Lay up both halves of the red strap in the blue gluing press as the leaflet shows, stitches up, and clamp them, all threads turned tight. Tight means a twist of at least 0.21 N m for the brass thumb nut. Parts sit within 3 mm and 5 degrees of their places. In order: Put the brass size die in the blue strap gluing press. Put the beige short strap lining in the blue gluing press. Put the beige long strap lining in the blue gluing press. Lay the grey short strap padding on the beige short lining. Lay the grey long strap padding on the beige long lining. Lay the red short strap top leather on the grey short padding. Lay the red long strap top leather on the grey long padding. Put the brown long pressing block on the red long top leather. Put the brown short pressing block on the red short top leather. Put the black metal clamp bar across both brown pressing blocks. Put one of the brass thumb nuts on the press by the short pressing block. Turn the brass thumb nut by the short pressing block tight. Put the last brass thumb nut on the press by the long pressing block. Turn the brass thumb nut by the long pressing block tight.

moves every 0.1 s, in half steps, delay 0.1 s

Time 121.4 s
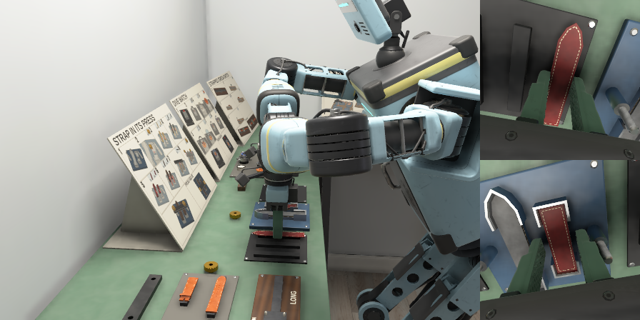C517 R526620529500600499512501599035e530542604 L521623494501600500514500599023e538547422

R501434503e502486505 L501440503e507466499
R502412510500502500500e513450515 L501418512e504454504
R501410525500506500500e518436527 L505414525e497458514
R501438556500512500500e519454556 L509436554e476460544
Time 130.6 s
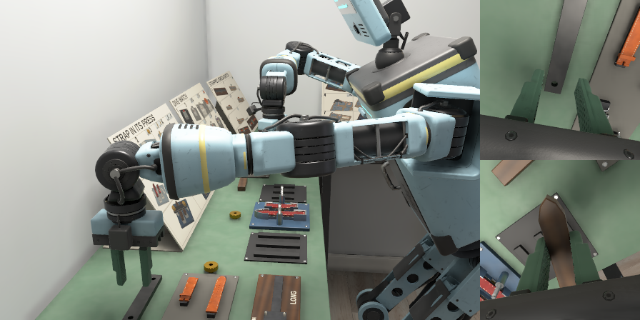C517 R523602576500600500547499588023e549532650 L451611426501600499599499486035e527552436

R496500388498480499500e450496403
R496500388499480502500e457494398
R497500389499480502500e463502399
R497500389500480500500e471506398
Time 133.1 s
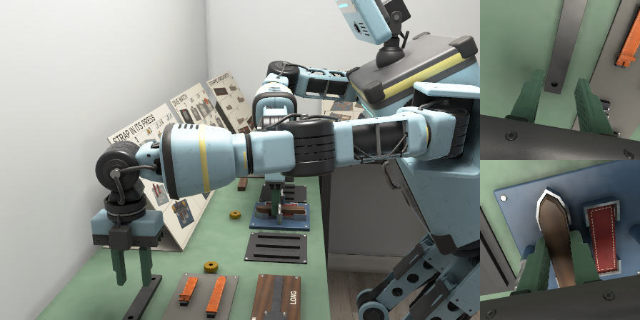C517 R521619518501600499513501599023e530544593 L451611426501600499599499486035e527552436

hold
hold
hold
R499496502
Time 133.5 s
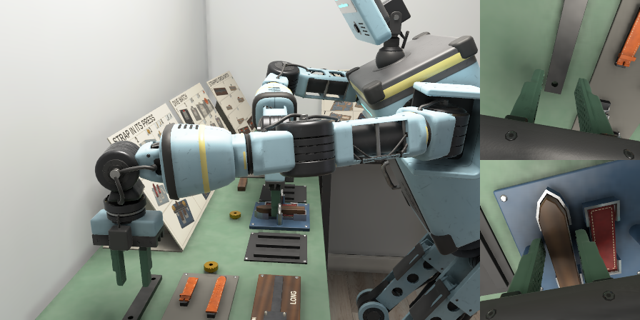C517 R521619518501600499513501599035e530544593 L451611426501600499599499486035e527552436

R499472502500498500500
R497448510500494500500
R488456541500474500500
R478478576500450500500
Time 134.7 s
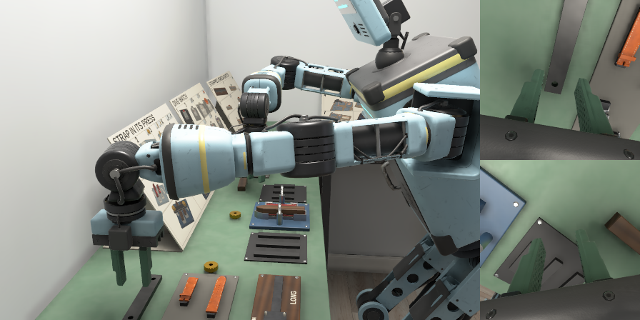C517 R509611561501600499425501566035e535542631 L451611426501600499599499486035e527552436

R472504596502436501500e532506565
R473504594500438500500e533504559
R477502582500446500500
R482502567500456500500
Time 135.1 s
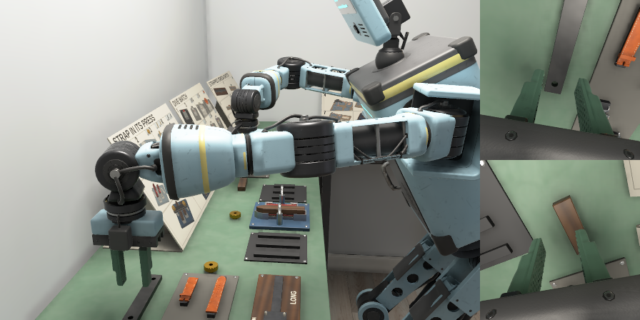C517 R503612582500600499403500526035e543544646 L451611426501600499599499486035e527552436

R490500538500474500500
hold
R498500499
R498500499502500501500
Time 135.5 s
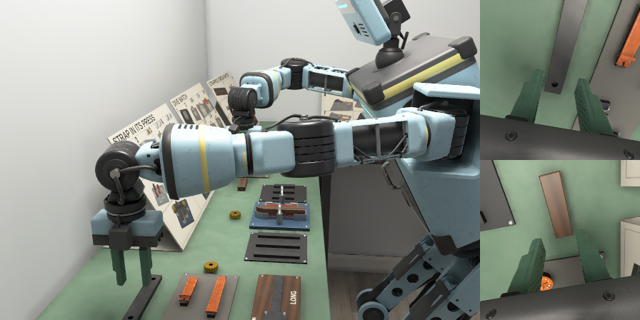C517 R501612589500600499401501510035e546545651 L451611426501600499599499486035e527552436

R499504497
R497518483
R493534470
R493542470
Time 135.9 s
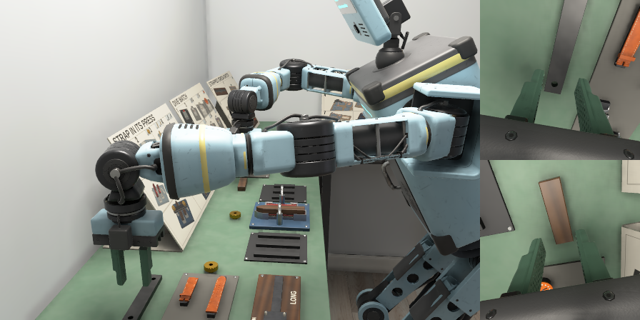C517 R500615586500600500400500510035e545546650 L451611426501600499599499486035e527552436

R496544478
R496540489500500500500
R499534497e495512493
R500522500e497502496
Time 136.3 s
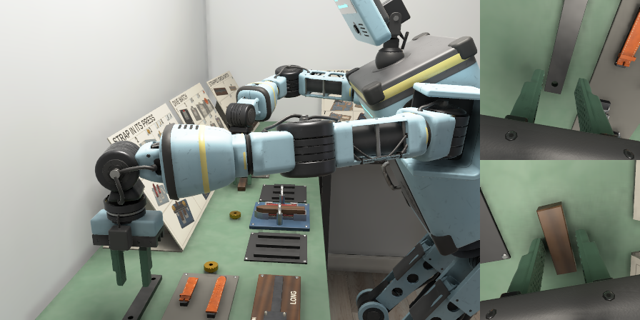C517 R499623582500600500400500510035e542551646 L451611426501600499599499486035e527552436

Re500500500
hold
hold
R501502498500500500465
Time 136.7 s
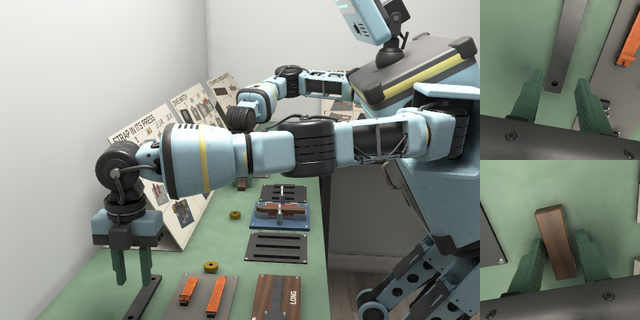C517 R499625582500600500400500510035e541551645 L451611426501600499599499486035e527552436

hold
hold
hold
R501498498500498500500
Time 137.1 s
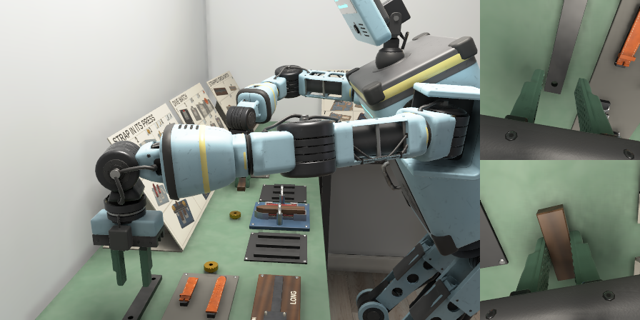C517 R499625582500600500400500510023e541551645 L451611426501600499599499486035e527552436

R505476489500490500500
R513450473500478500500
R527446446500456500500
R539456423501436498500
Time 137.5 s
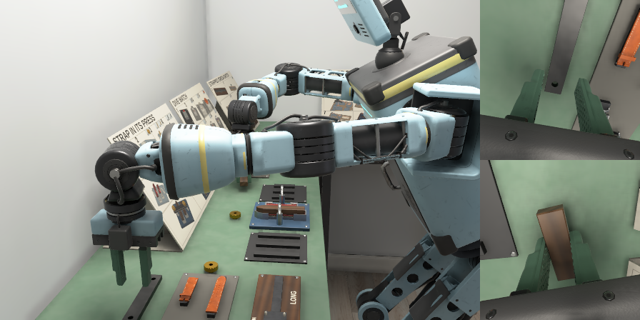C517 R501618578500600500400500498023e541549644 L451611426501600499599499486035e527552436

R542462411501426498500e474480445
R543464410500426500500e476478441
R543466410500426500500e478480437
R542464411498426499500e480482436
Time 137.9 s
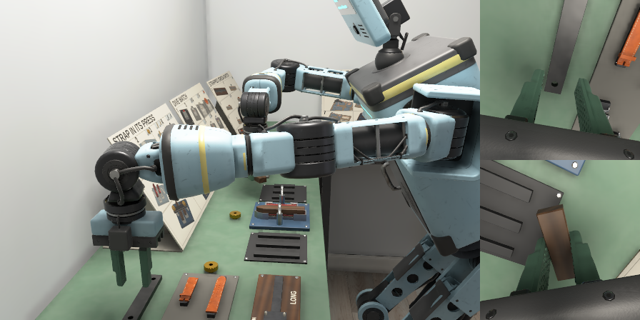C517 R511610559500600501416501446023e536545633 L451611426501600499599499486035e527553436

R544466412498426499500e481488430
R542468411500426500500e484490429
R541480413500428500500e487490424
R538496420500436500500
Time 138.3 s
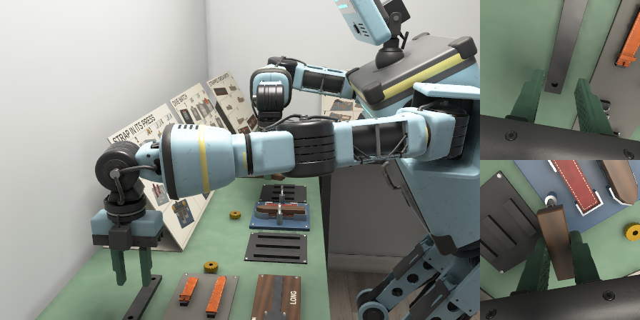C517 R520603540500600501458501409023e532541618 L451611426501600499599499486035e527552436

R527528446498454499500
R513556473498476499500
R504564491
R502556496500498500500
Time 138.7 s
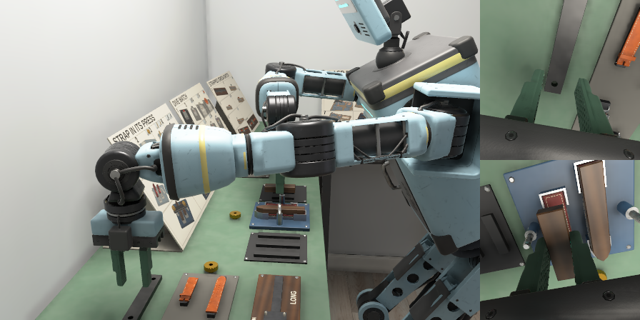C517 R525611530501600500486501401023e530545607 L451611426501600499599499486035e527552436

R500532500
R499510502
hold
R500500500
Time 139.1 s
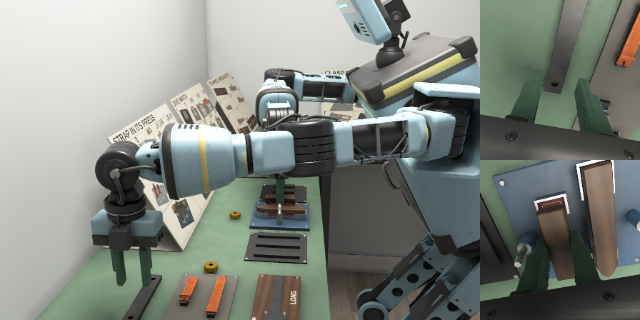C517 R525616529501600500487500401023e529550606 L451611426501600499599499486035e527552436

L499504502502500501503
R504504497 L500522509
R505508498499500502500 L503540517500502500500
R503508499 L504552520
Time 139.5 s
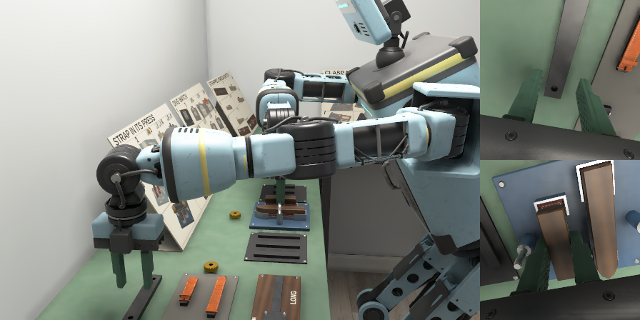C517 R526617529500600500487500401023e529550606 L451614427501600500599499486038e527553436

R500508500 L502554519
R500508500 L501546512
R500508500 L500536504
R500506500 L500520500
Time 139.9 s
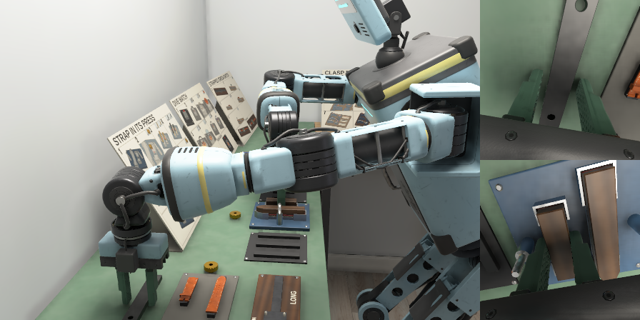C517 R526619529500600500487500401023e529551606 L452625430501600500599499486038e528558435

hold
hold
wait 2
R498500499500500500512 L500506500501500498462
hold
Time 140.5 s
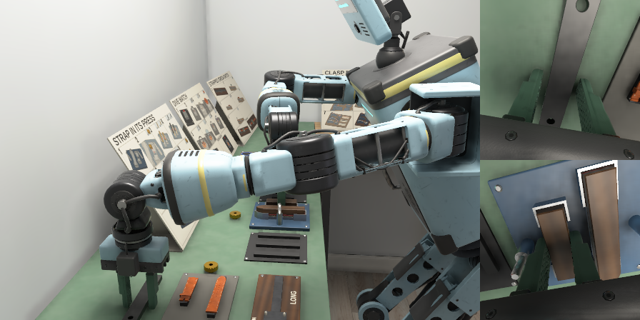C517 R526619529500600500487500401023e529551606 L452625430501600500599499486038e528559435

hold
R500500500
R500486500e501482498 L503488499
R500460500e502470501 L503456499
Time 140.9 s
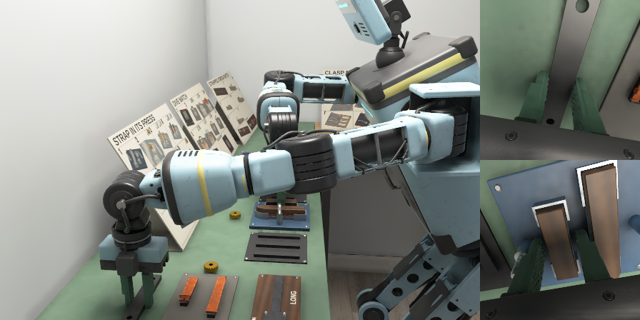C517 R526619529500600500487500401035e529551606 L452625430501600500599499485025e527559436

R496434503500498500500 L500418500e506454492
R491418509500492500500 L503396504e505446494
R479432521500482500500 L513408515e519450480
R463466533500470500500 L530446538500500500500e530462459
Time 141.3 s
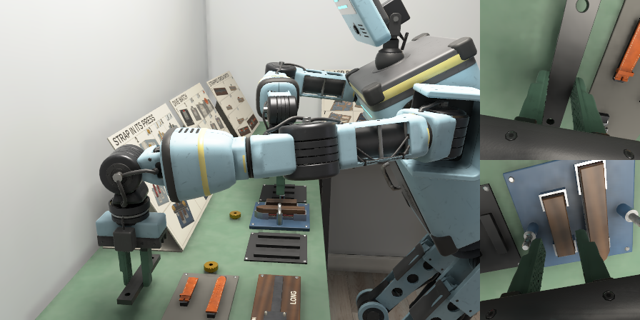C517 R525606530500600500489500401035e530543607 L452611430501600500599499486025e529551434

R453492541501462498500 L543476553
R443508547501454498500 L554488567
R436520555500446500500 L563496579
R432528560500444500500 L569502586
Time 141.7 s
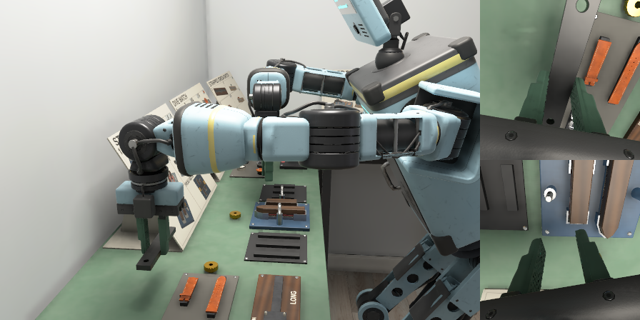C517 R515603538500600500517500401035e531544615 L461603441501600500599499486025e536545424

R432530560500444500500 L568504588e520492479
R440526553502450501500 L568504588e515488487
R450520542502458501500 L568504588
R471514526500474500500 L571506587
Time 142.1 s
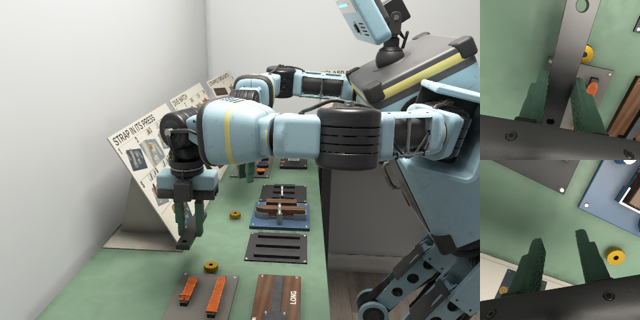C517 R501608551500600500554500416035e532549622 L475603459500600500599499486025e541543419

L568502588
L568504588500500500500e488492514
L568504588e483490521
R498500499 L568504588e481488524
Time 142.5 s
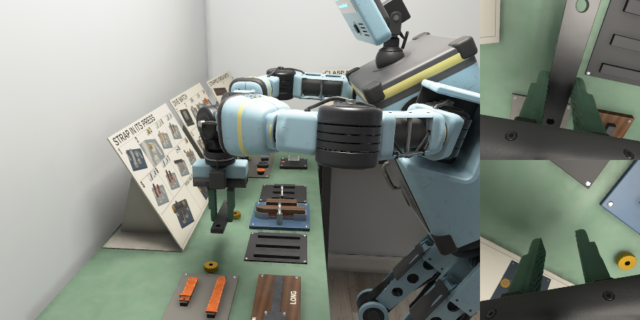C517 R497610554501600500564500423035e532550623 L491604478501600500599499486025e540543420

L568506588e475490532
L569504586e473488536
L569502586
L569504586
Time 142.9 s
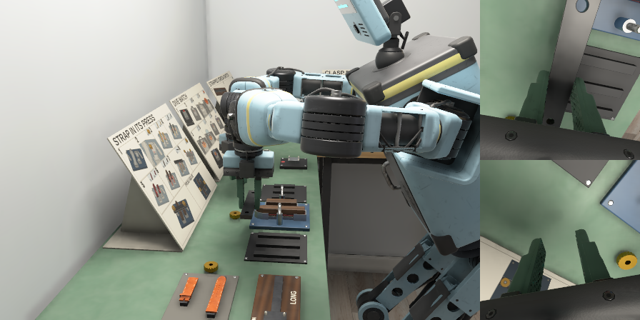C517 R497610554500600500563500423035e532550623 L506605497500600500599500486025e535540426

L566504587
L560504577e468490560
L553504564e474488556
L534502539
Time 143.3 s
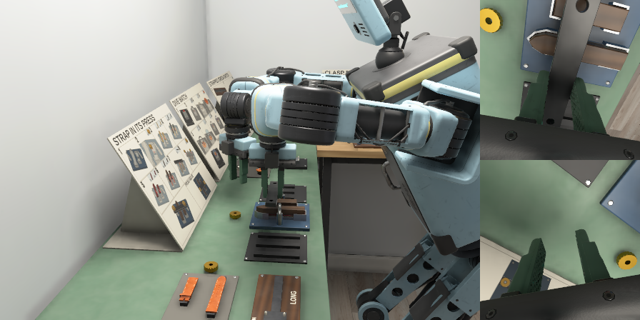C517 R497610554500600500563500423035e532550623 L520606515501600500599499486025e528538439

L513500515
hold
hold
L498502504
